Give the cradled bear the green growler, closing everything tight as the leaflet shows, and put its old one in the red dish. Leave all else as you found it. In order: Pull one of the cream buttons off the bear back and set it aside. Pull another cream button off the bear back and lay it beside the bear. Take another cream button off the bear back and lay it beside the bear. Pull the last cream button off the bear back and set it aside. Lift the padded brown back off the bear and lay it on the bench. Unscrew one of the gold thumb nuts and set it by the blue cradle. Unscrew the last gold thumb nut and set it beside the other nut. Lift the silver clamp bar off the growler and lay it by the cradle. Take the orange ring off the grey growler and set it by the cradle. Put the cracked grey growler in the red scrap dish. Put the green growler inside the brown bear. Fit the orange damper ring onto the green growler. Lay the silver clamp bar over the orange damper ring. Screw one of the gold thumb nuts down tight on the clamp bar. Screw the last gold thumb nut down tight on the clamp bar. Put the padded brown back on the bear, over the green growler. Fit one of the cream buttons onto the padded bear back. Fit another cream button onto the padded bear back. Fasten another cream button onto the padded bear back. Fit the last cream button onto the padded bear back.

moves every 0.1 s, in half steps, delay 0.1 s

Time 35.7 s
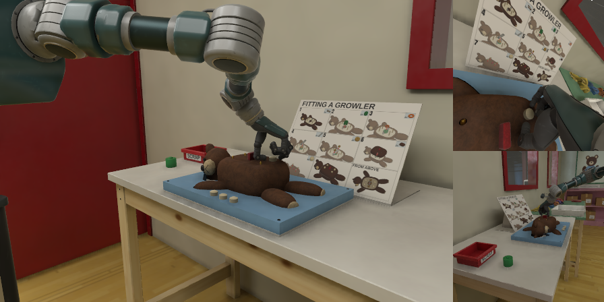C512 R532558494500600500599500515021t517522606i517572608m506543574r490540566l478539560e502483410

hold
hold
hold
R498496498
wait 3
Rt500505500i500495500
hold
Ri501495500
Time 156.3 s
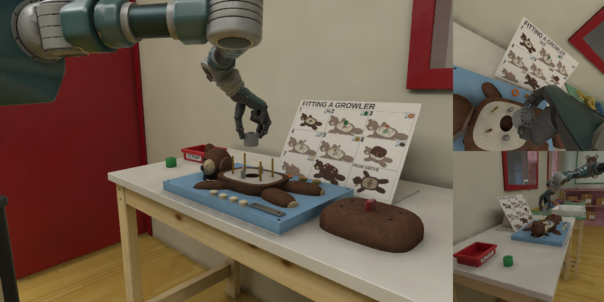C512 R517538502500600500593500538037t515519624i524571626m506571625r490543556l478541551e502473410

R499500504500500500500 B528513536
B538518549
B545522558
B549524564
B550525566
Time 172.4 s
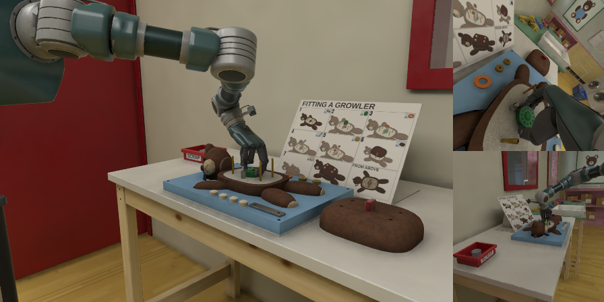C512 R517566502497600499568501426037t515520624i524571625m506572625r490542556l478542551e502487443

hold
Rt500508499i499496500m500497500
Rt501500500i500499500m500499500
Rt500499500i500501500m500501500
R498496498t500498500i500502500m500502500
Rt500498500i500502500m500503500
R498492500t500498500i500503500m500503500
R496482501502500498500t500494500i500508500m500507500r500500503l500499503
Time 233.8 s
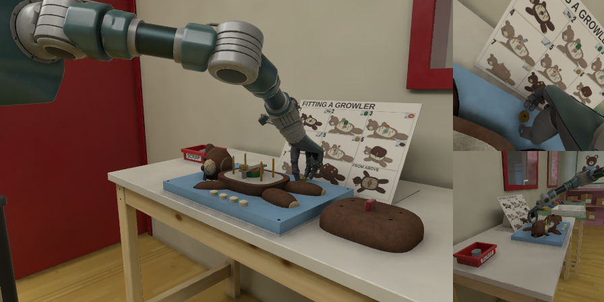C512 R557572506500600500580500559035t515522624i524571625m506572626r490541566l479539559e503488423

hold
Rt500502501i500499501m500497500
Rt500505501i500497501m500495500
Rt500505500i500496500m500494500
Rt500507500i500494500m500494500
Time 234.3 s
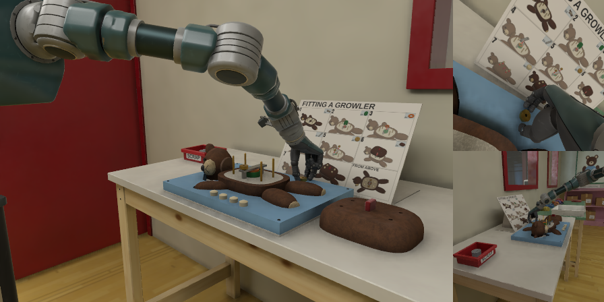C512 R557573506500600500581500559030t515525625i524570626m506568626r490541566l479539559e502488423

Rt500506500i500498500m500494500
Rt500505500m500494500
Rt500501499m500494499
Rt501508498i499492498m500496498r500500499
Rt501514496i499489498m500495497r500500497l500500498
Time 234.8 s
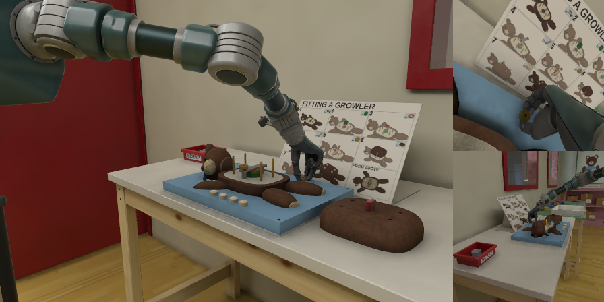C512 R557573506500600500581500559022t515529625i524570626m506561626r490541566l479539559e502488423

Rt501517495i498488497m500495497l501500497
R494496499t500515495i498487497m500491496r500500497
R494482499t500515495i498487496m499488495r500500497l501501497
R496462499500498500500t500516494
R496436499500490500500t501512496i499493498m500492496r500500497l500500498
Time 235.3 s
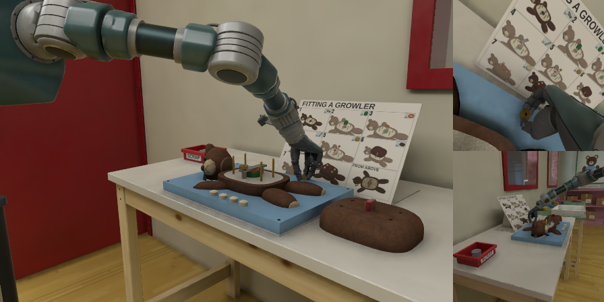C512 R556570506500600500580500559016t515532624i524566625m506562625r490541562l479540555e503488423

R492424499500480500500m500494497l500500498
R488432500500460502500t501514496r500501497l500501498
R482452501500442502500t501513496i499494499l500501498
R482466501500432502500t501515495i499493498m500493497r500501498
R482470501500430500500t501517495i499492498m500492497r500501498l500501499
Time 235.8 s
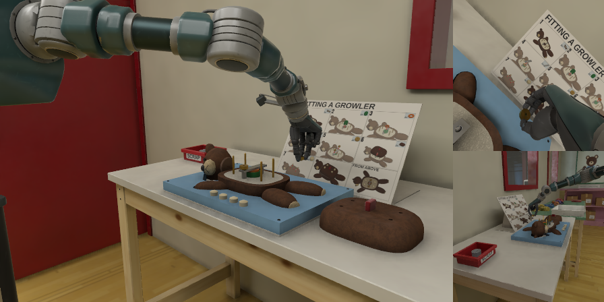C512 R554555506500600500557500582016t515532624i524566626m506561625r490541558l478540552e502482416

R482472501500430502500t501519494i499491497m500491496l500501499
R480472502500428502500r500501499
R478472502502418502500t501518494
R474470501502406500500
R468474502500396502500
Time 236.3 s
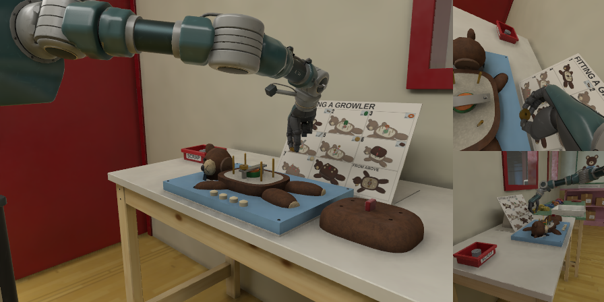C512 R550549506500600500492500600016t515533624i524565625m506561625r490542556l478541551e503484419

R462480503500390502500
R456490504500388502500e495504621
R453496500498386500500
R451496501498386500500
R449498501496386501500
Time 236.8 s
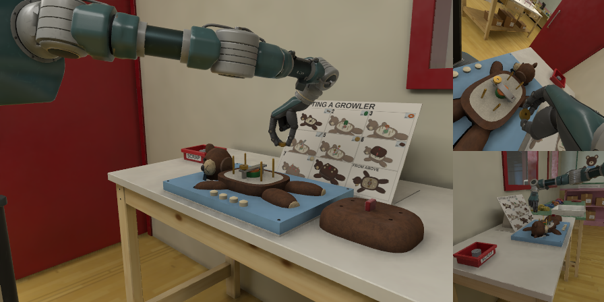C512 R540546507500600501412500548016t515532624i524565625m506561625r490543556l478541551e502486443

R451496499496388501500
R451496499496388501500
R451500497498390500500e492490536
R453506496498396500500e499488514
R465518496498422500500e497498509
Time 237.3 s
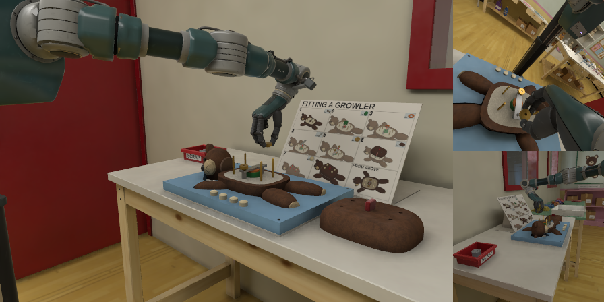C512 R528546508500600501412500452016t515533624i524565625m506561625r490543556l478541551e498485461

R479534498498458500500e493512516
R490532500498484500500
R496516499t502512496i499494498m500494497r500501499
hold
R495496497500500498500
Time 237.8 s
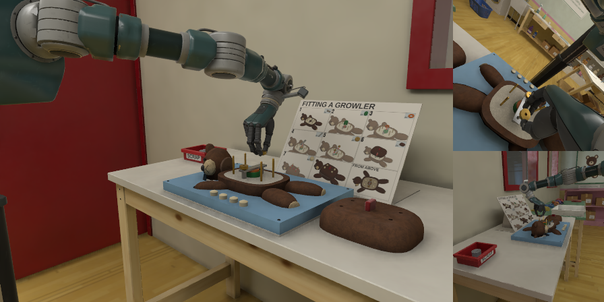C512 R525552508500600500430499429016t515532624i524565625m506561625r490543556l478541551e497486462

Rt501513496m500494498
hold
hold
R496508501
R494520501497500496500
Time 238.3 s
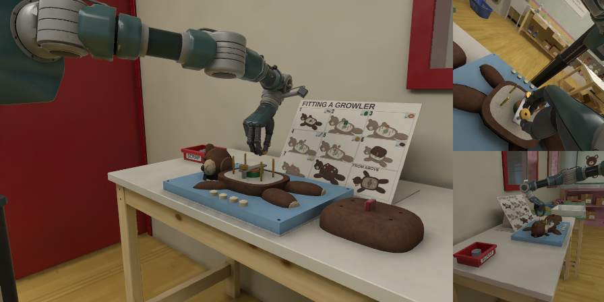C512 R525552508500600500430500429016t515532624i525566625m506562625r490543556l478541551e497486462

R492524501
R494520501
R496516499
R495514497
R496508499502518498500
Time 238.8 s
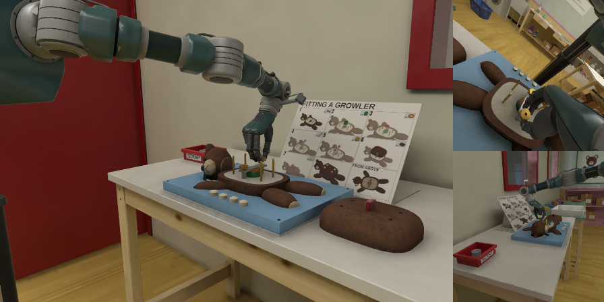C512 R524558509501600498430500429016t515532624i525566625m506562625r490543556l478541551e496489464

R498504498502544498500m499493497
R498500498502576500500i498494499
R498498498504602499500t501513496i498493499
R495498497504616499500t501512497e527504414
R493498497502620500500t501513496i499493498
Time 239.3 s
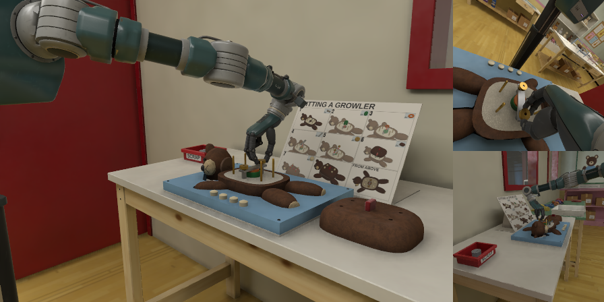C512 R525559509501600499402501482016t515532624i524566625m505561625r490543556l478541551e498491458

R491500497502622500500t502516495i499493498m500493497
R492500499502622500500t503519494i499493498m500493497
R490498500502620500500t504520493m500493497e504482373
R488500500502618498500e498470387
R488500500502606498500e494470410
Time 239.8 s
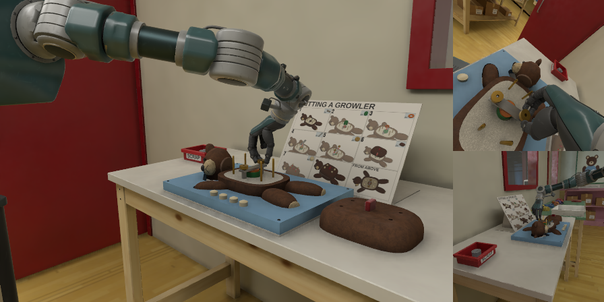C512 R525559508500600499439501579015t513531624i524563625m506560624r490543556l478541551e502489426

R486500502502586500500e493476440
R488500502502572500500
R488500502502568498500
R488500502500564498500
R489500504500560500500t507520493
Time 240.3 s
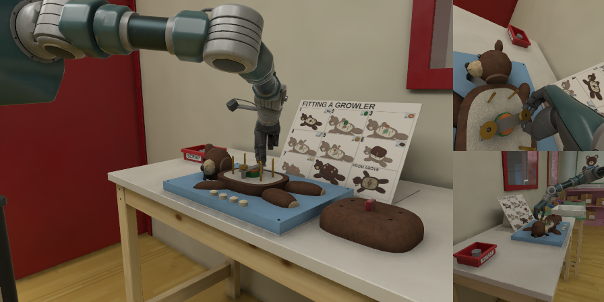C512 R525559508500600500509500600015t512531624i524563625m505560624r490543556l478541551e501483410

R489500504500560498500
R489500506502562498500
R489500506502568498500
R491498508500574498500
R491498508500580498500
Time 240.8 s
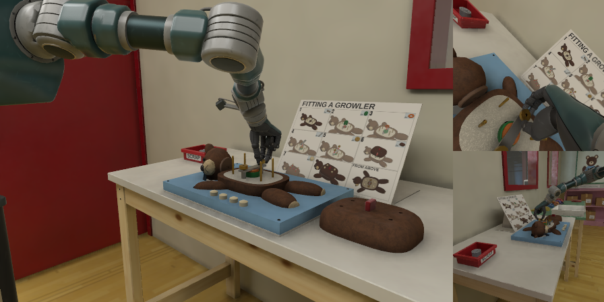C512 R525559507499600500562500578015t512532624i524564625m505561625r490543556l478541551e501483409

R493498507499594496500
R494498509499610496500
R495498509499620496500t508520494
R497496509499622496500e501536606
R500496510499622496500e493534611
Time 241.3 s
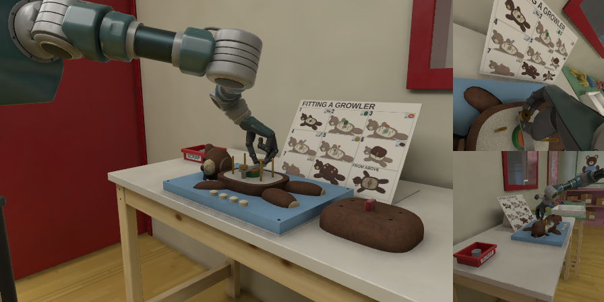C512 R524559507499600501600501495016t513532624i524564625m505561625r490543556l478541551e502491423

R502496510499620496500e486532606
R501496508500620498500e481530599
R503496508500616498500e478526591
R503496508498578498500e482514560
R503496506498532498500
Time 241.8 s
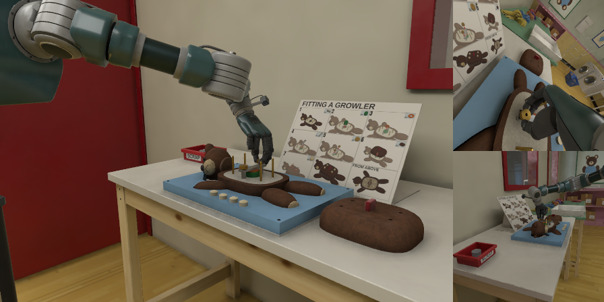C512 R523559508500600501545501411016t513533624i524565625m505562625r490543556l478541551e498499448

R500494502500506498500i498490497m500489496
hold
R502496502
Rt505515495i499492498m500492497
R503496504500496498500t502506499i500497500m500497499
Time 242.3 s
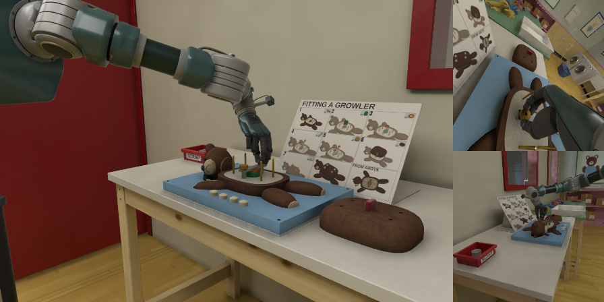C512 R523559508500600500539500408016t515533624i523566625m505561625r490543556l478541551e498499451

R502496502500494498500t500499500i500501500m500501500
R502496502500492498500t500499500i500501500m500501500
R502498502500486500500t500499500i500502500m500502500
R498498500500472500500t501499500i500503500m500502500
R496496499500452500500t501494500i500505500m500505500r500499501l500500501
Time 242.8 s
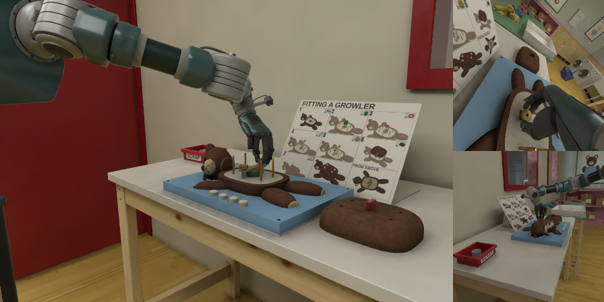C512 R524559508500600501546501411021t514530624i523568626m505565626r490543556l478541551e498499450

R496498499500422500500t501491500i500506500m501508499r500498504l500500503
R498498498498396500500t501493500i500503500m502508499r500499503l500499503e520470427
R495500497498382500500i501500500m501503500r500498506l501498505
R496498499500378502500i500498500r500500504l500499503
R494500499500378502500m500498500r500500504l500500503
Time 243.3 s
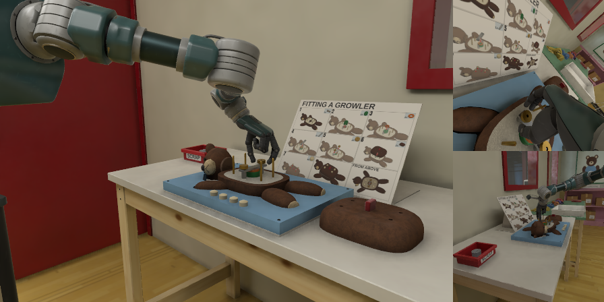C512 R524559508500600500597500474036t515522625i524572626m506573625r490541561l478540556e502493435

R496498499500380502500r500500502l500500502e499458401
R496498499500386502500r500500502
R496498501502394502500l501500501
R496500501502406502500r500500502l501500501e494470454
R498500498502424502500r500499501
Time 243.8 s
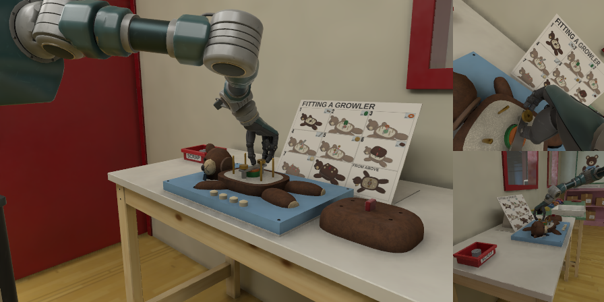C512 R524559508500600499572501569035t515522625i523571626m506572625r490541565l479540558e501485413

R500498498502436502500l500499501e500476490
R498500498500440502500
R500498500500442502500
R498500500500442502500
R498496500502442500500
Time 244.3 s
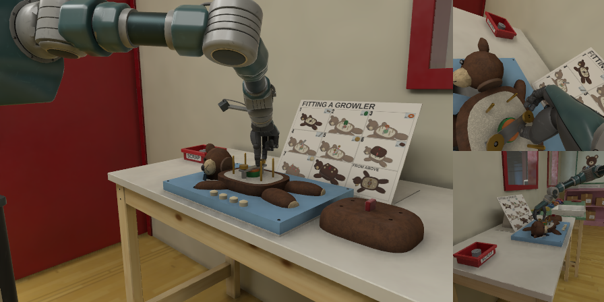C512 R524559508499600499523501597035t515522625i523571626m506572625r490540566l479539559e501480410

R498498498502442500500
R496498499500438502500
R496498501500426502500
R496496503502414502500
R498498500502402502500e506524578
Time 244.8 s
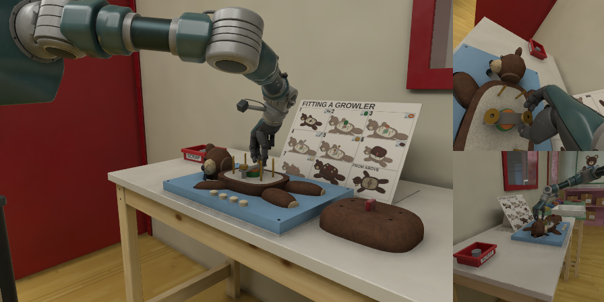C512 R524559508500600499465500594035t515522625i523571626m506572625r490540566l479539559e502483415

R498498500500390500500
R500496500500382500500
R498498500500378500500
R498498498498378500500e479508642
R498496498498378500500
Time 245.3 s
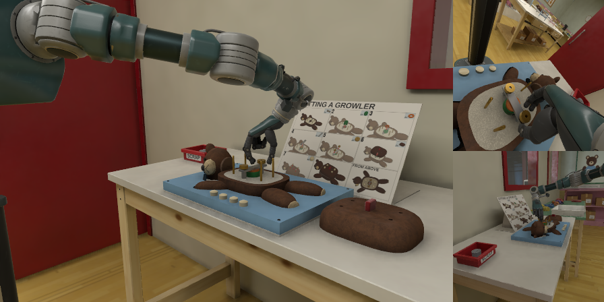C512 R524559509500600501402499519035t515522625i523571626m506572625r490540566l479539559e502489441

R500494498498378500500
R500496498498378500500
R499496496498404498500e482488550
R499496496497450496500
R499498496
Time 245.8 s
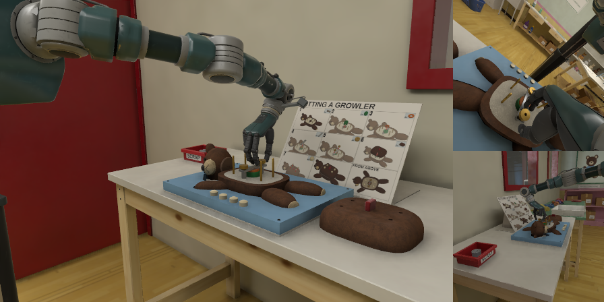C512 R524559509499600501428500430035t515522625i523571626m506572625r490540566l479539559e496488464

hold
hold
Rt500505500i500494500m500495500
hold
Rt500505500i500493500m500495500
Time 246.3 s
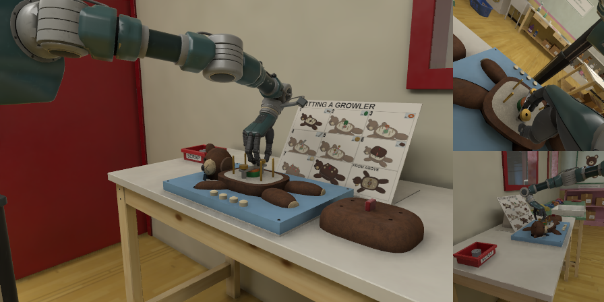C512 R524559509500600500430500429029t515524625i523568626m506569625r490540566l479539559e496487465

Rt500505500i500493500m500495500
Rt500505500i500498499m500495500
Rt499505500i500499499m500495500
Rt500503499i500494499m500498499
Rt501510497i499490498m500495498r500500498l500501498
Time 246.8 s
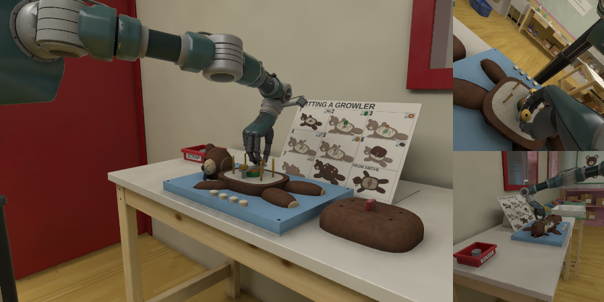C512 R524559508500600500430500429020t515529625i524565626m506564626r490540566l479539559e496487465

Rt501514495i499489497m500493496r500500497l501500497
Rt501515495i498489496m499492496l501501497
R498498498500514500500t501516495r500500497l501501498
R501496496500542500500t501517495i498488497m500491497r500500497l500500498
R501498496500572498500t502518494i498488496l500500498
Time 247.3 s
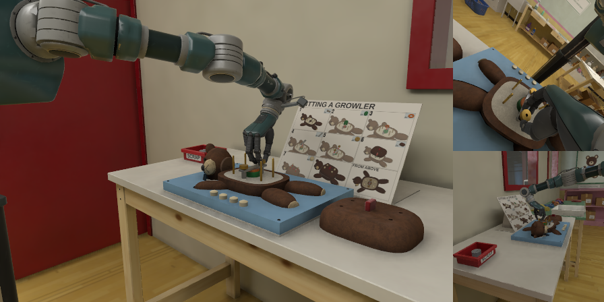C512 R524559508500600500425500434017t515531624i524562626m506563625r490540562l479540556e496488465

R499498496500600498500r500500497l500500498
R497498496500616498500t505517494m499490496l500501498e526504418
R497500496500622498500r500501497l500501498
R497500496500624498500
R495498497502624498500e516486361
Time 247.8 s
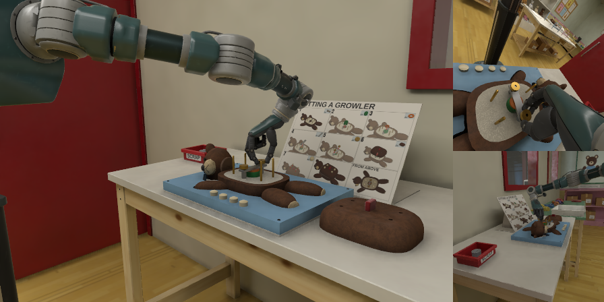C512 R525559508500600499402500522016t514531624i525562626m506563625r491541558l479541553e501489449

R495498497502622498500t505518494i497488496r499501499l500501499
R493500497502620498500
R493500497502610498500e493470404
R493500497502590500500m500493497r500501499l500500499
R494500499502572500500
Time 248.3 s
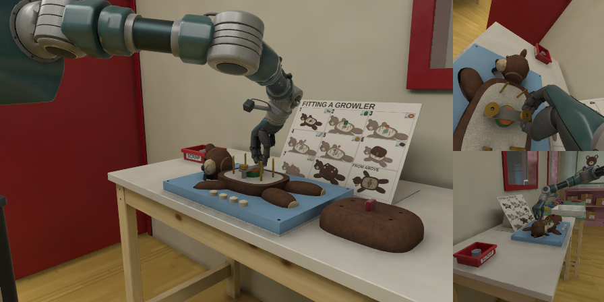C512 R525559508500600499469501595016t514531624i525562625m505562625r490542557l478542551e502484418

R494500499500566498500
R493500497500564498500
R493500497500560500500
R494502499500558500500e501486494
R494500499500558498500
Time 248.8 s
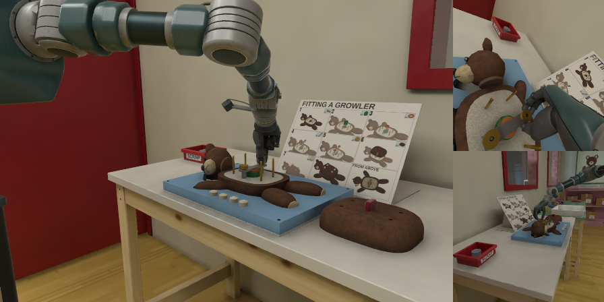C512 R525559508499600500525500597016t514531624i525562625m505562625r490542556l478542551e501480410

R494500499500560498500t506518494i497488496r500501500
R496500499500566498500
R496500499500574498500
R496500499500582498500
R496498501500598498500e511510559
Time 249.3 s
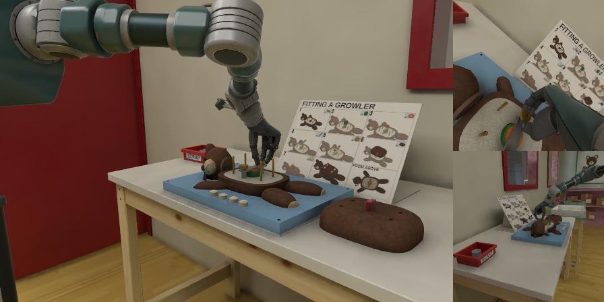C512 R525559508499600501575500566016t516531624i524562626m505562624r490543556l478542551e502480412

R498498500498612498500
R500498500497620496500
R500498500497622496500
R500498500497624496500e494526603
R500496500498624498500
